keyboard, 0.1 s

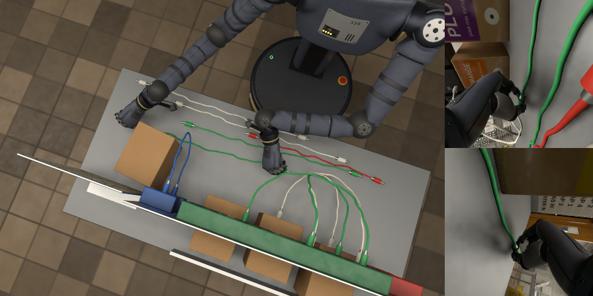R -406 1328 343, -70 67 25, -33 0 -94, 3, tips 14 34 124, 17 60 126, 7 44 64, -10 41 57, -21 41 52. L 195 1329 143, 66 67 -33, 45 0 89, 3, tips 15 -34 124, 16 -61 125, 7 -45 63, -10 -43 56, -22 -42 51. Base. Camera 1345, -2 99 16, 100 2 0

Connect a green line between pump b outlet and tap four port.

R> d1 r9 w3 x3 ring -1 1 -1 little 0 1 -1 L> d1 r10 w3 e4 x3 thumb 0 6 3 index -1 -5 3
